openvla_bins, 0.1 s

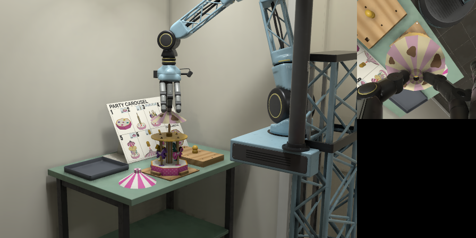R -42 -55 1952, -1 99 16, 11 16 -98, 23, tips 0 -25 175, 30 107 170, 0 21 177, -30 107 169. Camera 618, 1 -98 -19

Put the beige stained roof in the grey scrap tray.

112 123 127 128 128 128 14 128 128 128 128 126 129 128 128 128 128 126 129
